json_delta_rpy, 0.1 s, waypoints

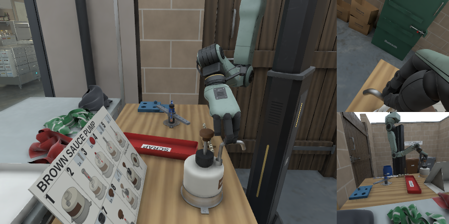R -81 430 218, -12 -10 -99, -65 76 0, 0, tips 21 48 148, 31 59 150, 8 61 150, -13 49 75. Base. Camera -317 974 531, 62 -69 -38, -74 -67 1

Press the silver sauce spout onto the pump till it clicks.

{"arm": {"position": {"x": 2.9, "y": -0.7, "z": -21.6}, "rotation": {"roll": 0.3, "pitch": -0.8, "yaw": 0.2}, "thumb": {"thumb_x": -0.2, "thumb_y": 5.9, "thumb_z": -1.9}, "index": {"index_x": -1.0, "index_y": -3.2, "index_z": -1.1}, "middle": {"middle_x": -0.5, "middle_y": -3.7, "middle_z": -1.6}, "ring": {"ring_x": 0.0, "ring_y": 0.0, "ring_z": 0.4}}}
